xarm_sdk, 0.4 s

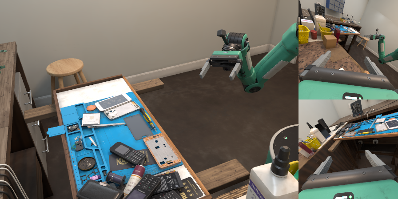R 379 -556 97, 93 -18 -31, -25 -95 -21, 110. L 615 21 165, -3 -97 -25, -99 -1 15, 110. Camera 1285 -413 572, -76 -36 -54, -39 92 -6
right.set_servo_cartesian([379.3, -555.8, 97.1, -146.6, -68.1, -46.3])
right.set_gripper_position(850)
left.set_servo_cartesian([614.7, 20.9, 164.5, 148.1, -73.2, -58.7])
left.set_gripper_position(850)

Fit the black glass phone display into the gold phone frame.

right.set_servo_cartesian([387.4, -562.4, 96.0, -146.5, -68.0, -46.4])
left.set_servo_cartesian([615.0, 20.9, 163.3, 148.2, -73.2, -58.8])
